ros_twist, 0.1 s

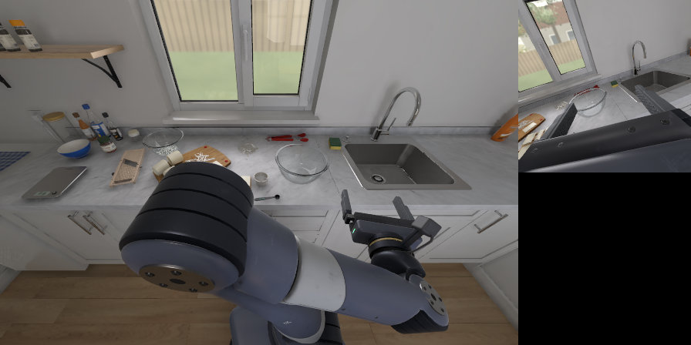R 199 -230 1212, 85 -53 -8, -53 -85 4, 110. Base. Camera 18 125 1560, 70 -24 -67, -32 -95 0

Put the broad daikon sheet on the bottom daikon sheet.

twist: {linear: {x: 0.002, y: -0.005, z: -0.001}, angular: {x: 0.00, y: 0.00, z: 0.00}}
gripper: {position: 0.110}
cmd_vel: {linear: {x: -0.006, y: -0.036}, angular: {z: 0.03}}
